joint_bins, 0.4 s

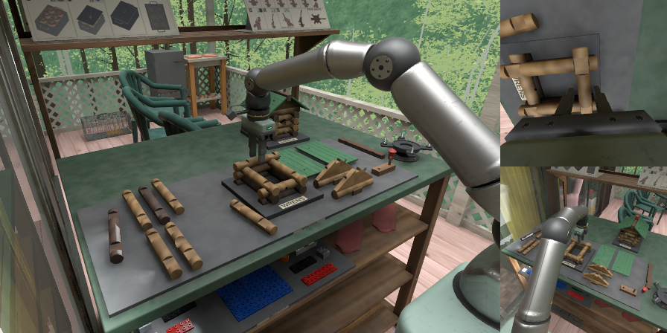R joints -12 45 0 65 0 70 -78, 675 132 101, 1 0 -100, 100 0 1, 37. Torso joints 473. Camera -55 643 504, 75 -50 -44, -55 -83 0

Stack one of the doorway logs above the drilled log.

112 117 122 135 132 132 172 86 128
